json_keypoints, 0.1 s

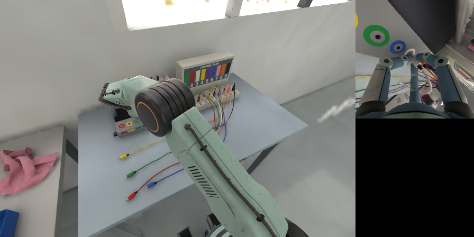R 621 89 76, 21 -54 -82, 24 -78 58, 11, tips 0 -12 144, 12 5 145, -13 7 145. Base. Camera 47 177 631, 62 -29 -73, -42 -91 0
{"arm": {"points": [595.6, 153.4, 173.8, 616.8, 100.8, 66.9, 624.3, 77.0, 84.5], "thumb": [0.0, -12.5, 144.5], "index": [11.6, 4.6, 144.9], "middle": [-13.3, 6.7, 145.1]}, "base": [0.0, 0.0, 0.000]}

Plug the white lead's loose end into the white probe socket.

{"arm": {"points": [596.4, 147.9, 168.9, 618.0, 94.7, 63.1, 623.0, 78.7, 74.0], "thumb": [0.0, -5.8, 141.0], "index": [-2.3, 0.3, 137.8], "middle": [0.2, -0.1, 137.8]}}
